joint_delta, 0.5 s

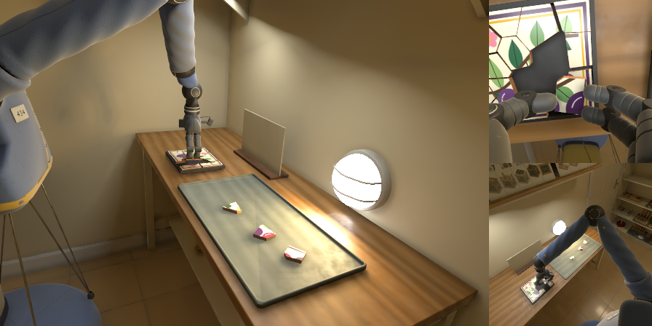R joints 123 3 -124 106 -51 23 -77, 668 126 61, 0 0 -100, -2 -100 0, 31, tips 0 -28 159, 15 25 160, -15 25 160. Torso joints 516. Base. Camera 472 -1061 519, 32 87 -37, 95 -31 7

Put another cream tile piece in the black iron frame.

R492426500442521518351485t500506498i500495499m500497498 B500500500
